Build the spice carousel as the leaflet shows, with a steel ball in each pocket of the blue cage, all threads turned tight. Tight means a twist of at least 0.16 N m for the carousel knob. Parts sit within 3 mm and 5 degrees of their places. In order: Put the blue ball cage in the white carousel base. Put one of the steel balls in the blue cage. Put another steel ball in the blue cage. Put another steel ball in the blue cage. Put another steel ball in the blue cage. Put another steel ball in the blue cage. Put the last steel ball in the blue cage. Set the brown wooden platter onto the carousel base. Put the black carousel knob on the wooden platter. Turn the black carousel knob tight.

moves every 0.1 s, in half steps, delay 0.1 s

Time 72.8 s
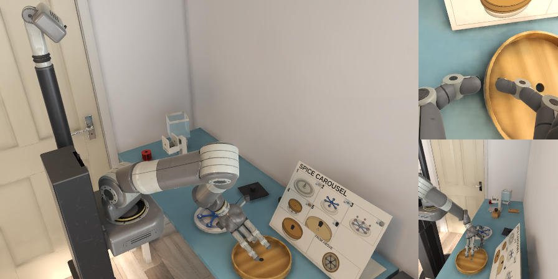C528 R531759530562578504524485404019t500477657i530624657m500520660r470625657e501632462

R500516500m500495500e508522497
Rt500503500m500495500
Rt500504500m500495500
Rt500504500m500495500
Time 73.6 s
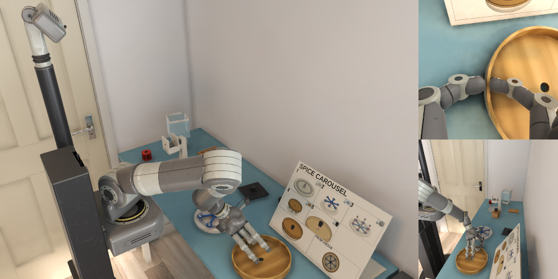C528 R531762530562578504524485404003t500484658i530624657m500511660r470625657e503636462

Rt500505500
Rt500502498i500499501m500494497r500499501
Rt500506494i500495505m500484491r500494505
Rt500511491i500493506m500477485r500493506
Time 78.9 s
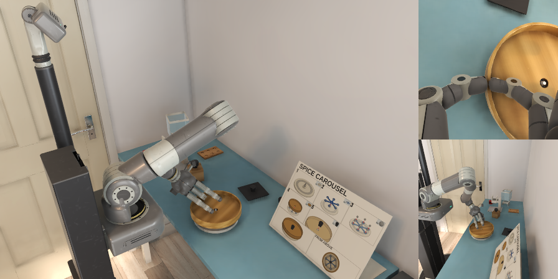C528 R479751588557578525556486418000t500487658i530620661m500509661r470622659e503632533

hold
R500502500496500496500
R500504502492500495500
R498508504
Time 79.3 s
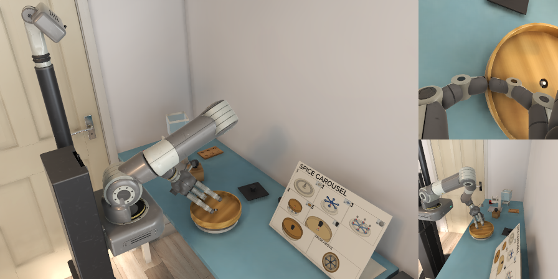C528 R479752588558578524555484418000t500487658i530620661m500509661r470622659e503632534

R500510500
R500510498
R500506500
hold
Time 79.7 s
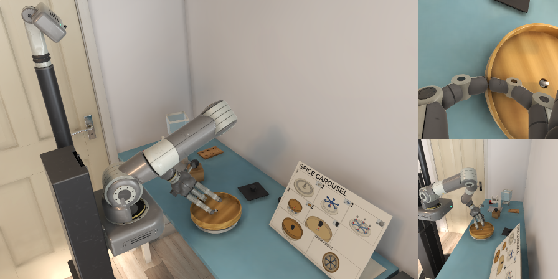C528 R479754588558578523555483419000t500487658i530620661m500509661r470622659e502633537

R500500500
hold
hold
R500502500t500511493i500504496m500482488
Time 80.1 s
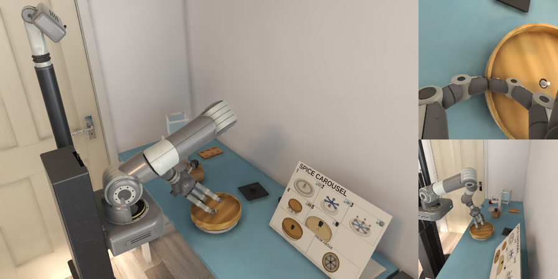C528 R479754588558578523555483418000t500487658i530620661m500509661r470622659e502634537

Rt500504498i500502499m500493497r500501499
Rt500499500i500501500m500501500r500501500
Rt500498500m500502500
R498500498500500500500t500496500m500503500
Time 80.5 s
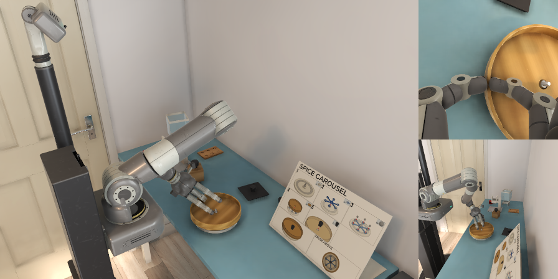C528 R479755588558578523555482419001t500486658i530621661m500510661r470621660e502634537

R500500500t500495500m500504500r500501499
R500490500t500488500i500502498m500513499r500502498e501496492
R502480500t500489500i500504497m500513499
R510470499498500502500i500504496m500510499r500503497
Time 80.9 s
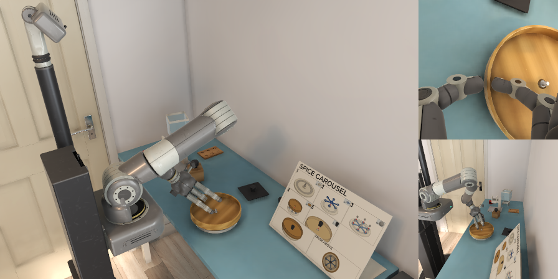C528 R479753588558578523555483419016t500479658i530620661m500518661r470621661e502634537

R522464498498500504500i500504496r500504496
R540458499499502508500m500501500r500505496e510464421
R550456498497502510500e511468407
R542468499497502508500i500501499e507476427
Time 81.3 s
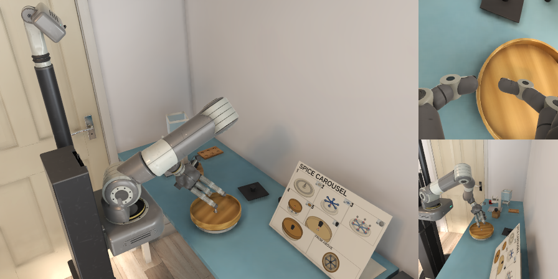C528 R485745588555581521555484418028t500473658i530624658m500525660r470622659e503626526

R526482500498500506500e503490454
R512492501
Rt500501500
hold
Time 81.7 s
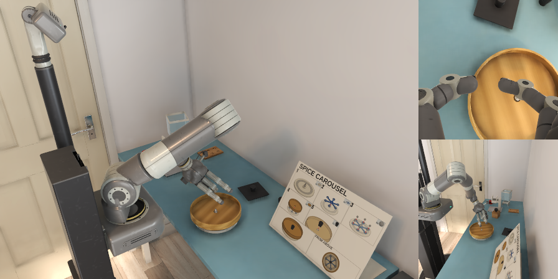C528 R490741588552583520556485418029t500473658i530624657m500525660r470625657e504623514

hold
Rt500498503m500502503
Rt500485513m500516513
Rt500461521m500540520
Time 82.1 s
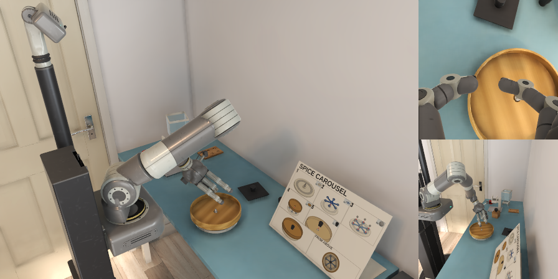C528 R490741588552583520556485418031t500472659i530624657m500526662r470625657e504623514

Rt500446517m500551516
Rt500451507m500545506
Rt500466498m500526499
Rt500482496m500516497
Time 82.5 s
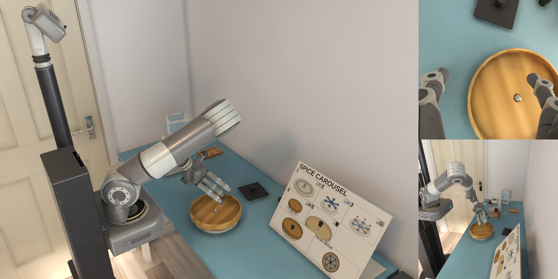C528 R490741588552583520556485418137t500419679i530624657m500579680r470625657e504623514

hold
hold
R502498500t500508500m500491500
R504494500500502500500t500512500m500488500
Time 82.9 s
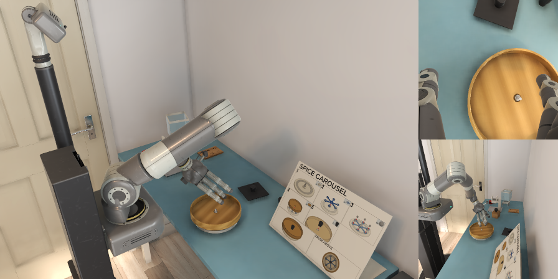C528 R490741588552583520556485418152t500407676i530624657m500590678r470625657e504623514

R508492499500504502500m500489499
R514490501502504504500t500509499m500490499
R522492500504508506500t500507499m500489500
R528494502506510506500t500507499m500488500
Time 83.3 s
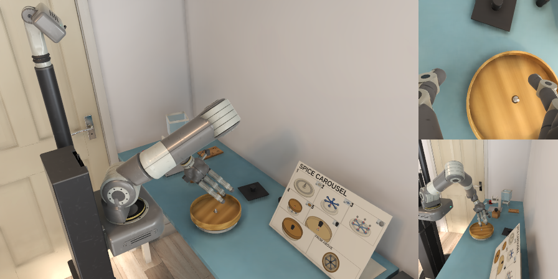C528 R492740588551584520554487417130t500421676i530624657m500574678r470625657e504622512

R536498503507512508500t500507499m500488500e511512463
R542500503509516509500t500507500m500488500e515518459
R546500505509518511500t500508500m500488500e513516459
R546500505509520511500t500508500m500488500e509516465
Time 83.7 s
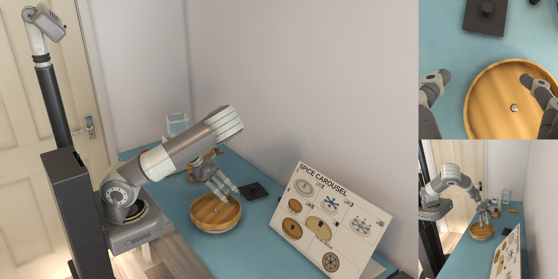C528 R501739588548586519545495411108t500429676i530624657m500560678r470625657e506624504

R546502505511522513500t500509500m500488500
R548502504511524513500t500509500m500488500
R548502504509526513500t500510500m500488500
R549502506509526513500t500510500m500488500e509518479
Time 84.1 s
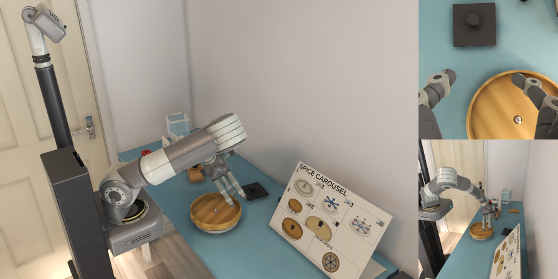C528 R511740589542589517528505404085t500438676i530624657m500546678r470625657e507627497

R548500504509528513500t500510500m500495500e509518479
R548500502509532515500t500510500m500495500e507514483
R548498502509534517500t500511500e505514488
R548498502509534515500t500512500e505512490
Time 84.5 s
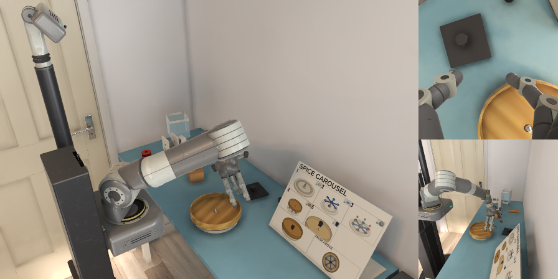C528 R522740590535592514504514401066t500449676i530624657m500538678r470625657e509630494

R550500500507534516500t500512500e506512494
R550502498507534516500t500503499i500499501m500494499r500499501e506514498
R548502502505532516500t500509498i500495504m500483496r500495504e506516502
R548504502503530514500t500502500i500501500m500498500r500499500e509520507
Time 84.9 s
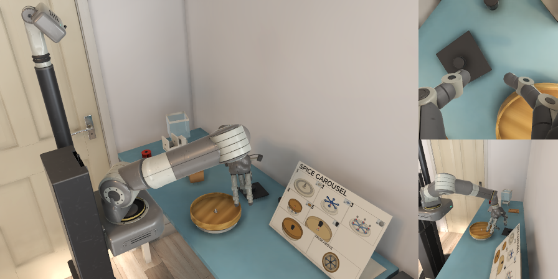C528 R533740590527596512476518405052t500459676i530624657m500534678r470625657e510633492

R548508504503528512500t500509499i500497503m500493498r500497502
R549510506503524512500t500501501i500503498m500510502r500503497
R547510507501522512500
R546512505501522510500
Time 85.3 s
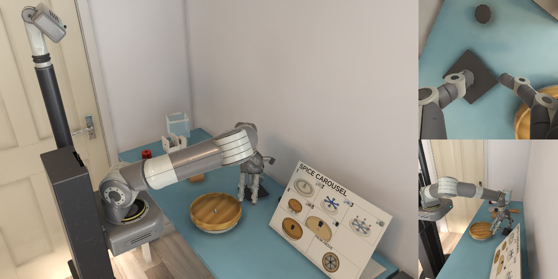C528 R543742591519598509456516412042t500464675i530624658m500530677r470623658e512638495

R547514507501520508500
R545514507501518510500t500499500
R544516505499518510500e510534521
R546516503499518508500
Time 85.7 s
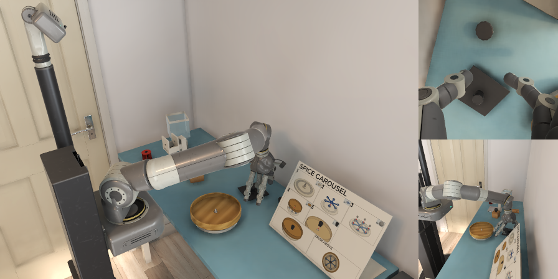C528 R553745593512599506441512420049t500463676i530625657m500535678r470624657e514643500

R546516501499520508500
R544514497499522508500
R539512491497520508500
R533510486496518506500
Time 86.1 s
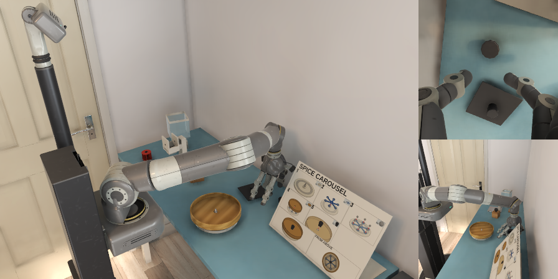C528 R563749592505600503429506430050t500462676i530625657m500535678r470624657e516650506

R525506482496518506500
R518504479496516504500
R510506479498512504500
R505506484498508502500
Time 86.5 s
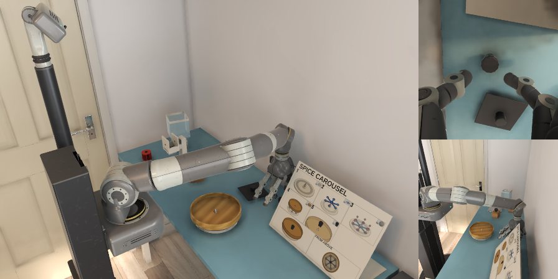C528 R568750588501600500420501439050t500462676i530625657m500535678r470624657e516653509

R503506490
R502506498500502500500
hold
hold
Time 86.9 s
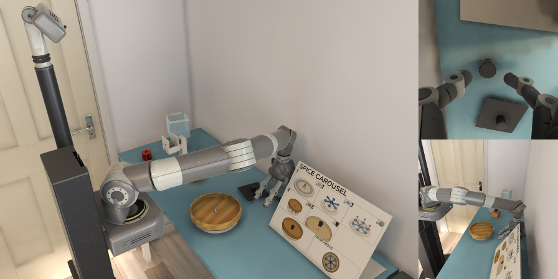C528 R568752586500600500419500442050t500462676i530625657m500535678r470624657e516653508

hold
hold
Re495478512
Re490462523
R498498500e488460525
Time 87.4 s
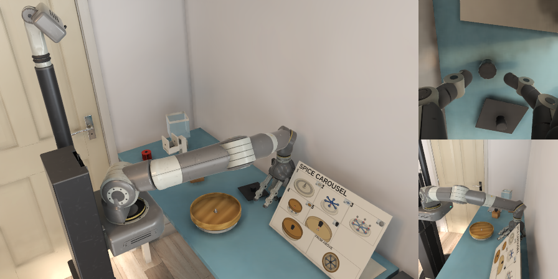C528 R569752586500600500419500442050t500462676i530625657m500535678r470624657e516652509

Re488464527
Re486464531
Re486468529
Re486472529
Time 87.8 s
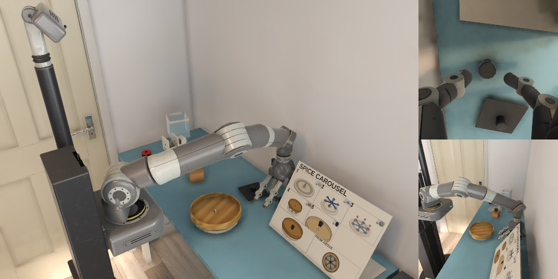C528 R568752586500600500419500442050t500462676i530625657m500535678r470624657e513643515

Re484474531
Re484476529
hold
hold
